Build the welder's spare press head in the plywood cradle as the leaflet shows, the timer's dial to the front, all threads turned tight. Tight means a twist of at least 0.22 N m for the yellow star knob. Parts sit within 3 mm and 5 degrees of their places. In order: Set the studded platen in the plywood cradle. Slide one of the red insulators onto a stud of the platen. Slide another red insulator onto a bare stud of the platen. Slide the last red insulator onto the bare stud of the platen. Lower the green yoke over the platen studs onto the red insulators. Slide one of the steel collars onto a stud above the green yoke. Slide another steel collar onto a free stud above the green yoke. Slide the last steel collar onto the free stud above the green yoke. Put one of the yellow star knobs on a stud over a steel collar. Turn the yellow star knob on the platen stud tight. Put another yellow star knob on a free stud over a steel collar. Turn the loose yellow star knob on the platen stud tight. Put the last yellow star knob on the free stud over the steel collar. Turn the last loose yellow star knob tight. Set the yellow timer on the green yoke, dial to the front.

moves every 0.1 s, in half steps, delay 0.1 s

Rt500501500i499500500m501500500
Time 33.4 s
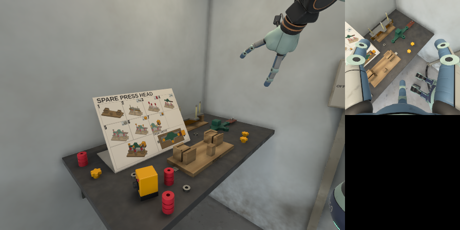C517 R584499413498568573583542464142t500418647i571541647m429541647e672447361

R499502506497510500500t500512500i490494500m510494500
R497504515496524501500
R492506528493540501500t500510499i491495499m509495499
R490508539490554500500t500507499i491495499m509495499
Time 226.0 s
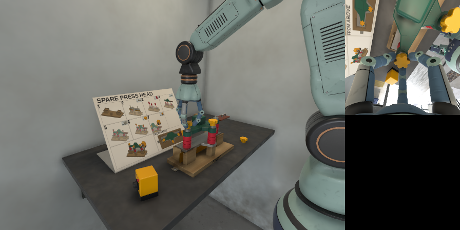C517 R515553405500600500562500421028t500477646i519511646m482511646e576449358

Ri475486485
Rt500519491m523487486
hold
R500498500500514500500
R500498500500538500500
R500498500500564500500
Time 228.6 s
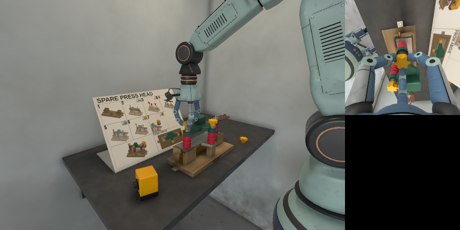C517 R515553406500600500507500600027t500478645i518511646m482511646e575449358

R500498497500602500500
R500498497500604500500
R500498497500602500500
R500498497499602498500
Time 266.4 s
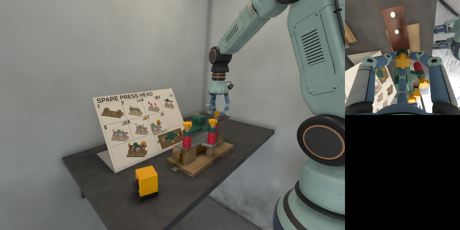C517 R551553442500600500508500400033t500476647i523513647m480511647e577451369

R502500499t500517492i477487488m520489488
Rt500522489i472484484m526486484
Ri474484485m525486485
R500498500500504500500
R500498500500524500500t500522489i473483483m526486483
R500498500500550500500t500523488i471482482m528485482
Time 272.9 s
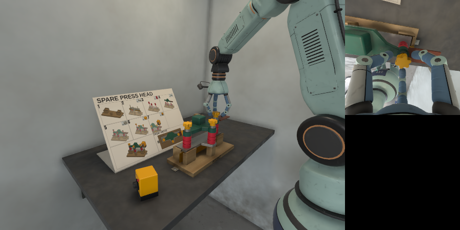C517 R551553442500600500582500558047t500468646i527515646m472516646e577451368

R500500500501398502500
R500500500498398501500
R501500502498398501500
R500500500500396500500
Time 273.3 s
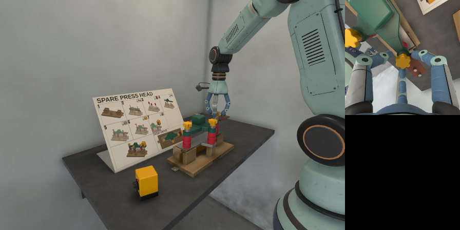C517 R551553442500600500519500598047t500468646i527515646m472516646e577451368

R500500500500398500500
R500500500500398500500
R500500500498400501500
R500500500498400501500
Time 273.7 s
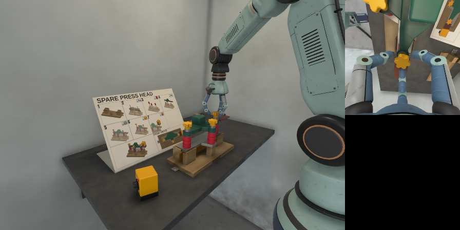C517 R551553442500600500446500584047t500468646i527515646m472516646e577451368

R500500500500398500500
R500500500500398500500
R500500500500398500500
R500500500500398500500
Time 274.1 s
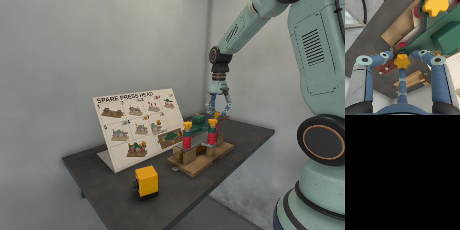C517 R551553442500600500403500523047t500468646i527515646m472516646e577451368

R500500500500398500500
R500500500498398501500
R500500500498398501500
R500500500500398500500
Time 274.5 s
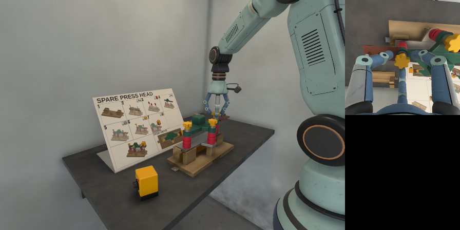C517 R551553442500600500413500450047t500468646i527515646m472516646e577451369

R500500500500398500500
R500500500500398500500
R500500500501398502500
R500500500500410503500
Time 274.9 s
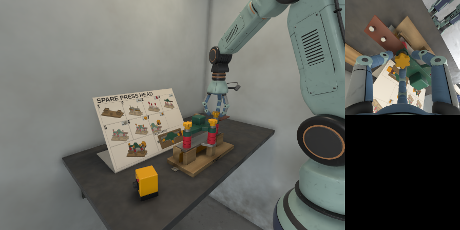C517 R551553442500600500472500404047t500468646i527515646m472516646e577451368

R500500500500428500500
R500500500500456500500
R500500500500480500500
hold
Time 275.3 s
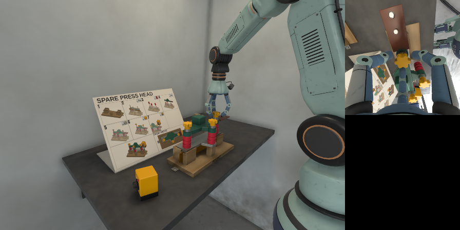C517 R551553442500600500508500400047t500468646i527515646m472516646e577451368

hold
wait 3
R500502500
hold
hold
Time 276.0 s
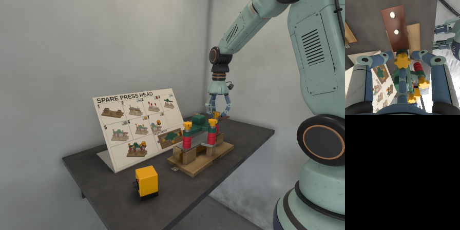C517 R551553442500600500508500400047t500468646i527515646m472516646e577451368

hold
Rt500504500i496498500m504498500
hold
Rt500504500i496498500m504498500
Rt500504500i496498500m504498500
Rt500504500i496498500m504498500
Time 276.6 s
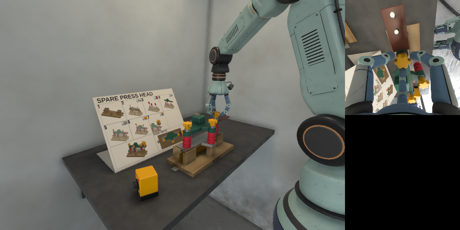C517 R551553442500600500508500400039t500473646i523513646m476514646e577451368

Rt500504500i496498500m504498500
Rt500504500i496498500m504498500
Rt500499500i501500500m504498500
Rt500504499i494496498m506497498
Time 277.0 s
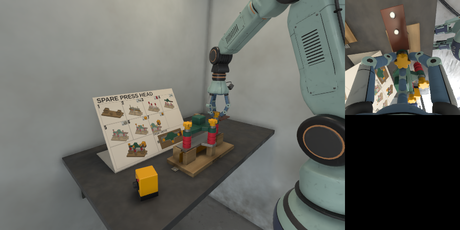C517 R551553442500600500508500400031t500476646i521512647m481511647e577451368

Rt500515493i480488489m518489489
Rt500521490i473485484m524486484
Rm523486485
Ri475486485
Rm523487486
R500498500500514500500
R500500500500538500500
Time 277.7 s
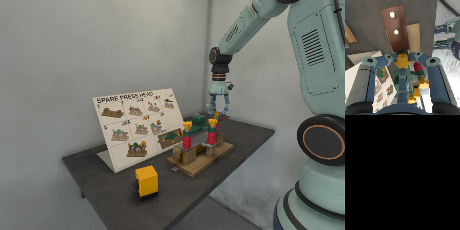C517 R551553442500600500507500400028t500478646i519511646m482511646e577451368

R500500500500564500500
R500498500500586500500
R500500500500598500500
R500500500500602500500t500520491i474485484m524485485
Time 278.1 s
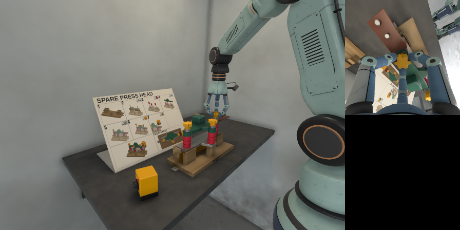C517 R551553442500600500456500410028t500478646i519511646m482511646e577451369

R500500500500602500500t500523489i471484481m527483482
R500500500499602498500t500525486i468482477m530482478
R499500498499600498500t500526485i467481476m531481477
R499500498502602499500
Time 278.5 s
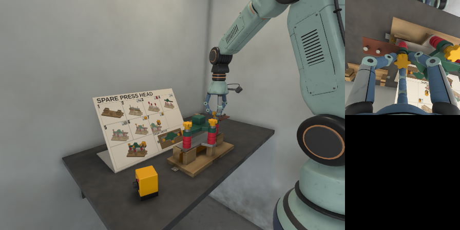C517 R551553442500600500406500465027t500478646i519511646m482511646e577451369

R499498498502602499500
R499498498500602500500
R499500498500602500500
R499498498500602500500
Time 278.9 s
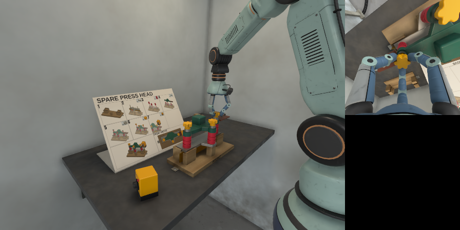C517 R551553442500600500408500540027t500478646i518511646m482510646e577451369

R499498498500602500500
R499500498500602500500
R499498498500602500500
R499498498500602500500
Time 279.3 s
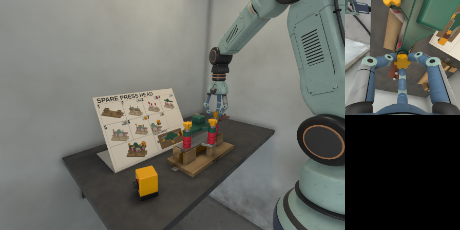C517 R551553442500600500461500592027t500478645i518511646m481510646e577451369

R499498498500602500500
R499498498500602500500
R497498500499602498500
R497498500499602498500
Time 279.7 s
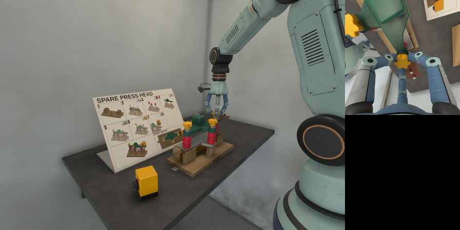C517 R551553442499600500536500593027t500478645i518511646m482511646e577451369

R499498498502600499500
R499498498502602499500
R497498500500602500500
R497498500500602500500
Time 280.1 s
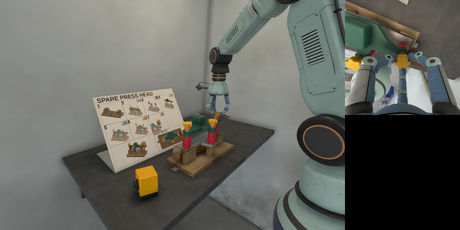C517 R551553442500600500590500543027t500479645i518511646m482511646e577451369

R497498500500602500500
R497498500500602500500
R497498500500602500500
R497498500502602499500
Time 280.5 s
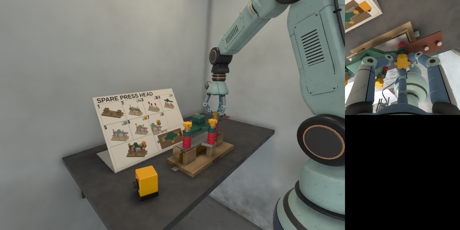C517 R551553442500600500595500468027t500479645i519511646m482511646e577451369

R498498501502590499500
R498498501500570500500
R498498501500544500500
R500498500500520500500
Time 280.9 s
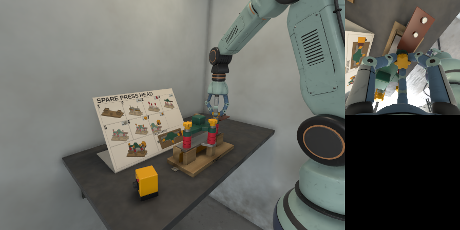C517 R551553442500600500561500421027t500479645i519511646m482511646e577451369

hold
Rt500523488i470482479m529483480
Rt500518492i477485485m523487486
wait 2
R498498501i476485485
hold
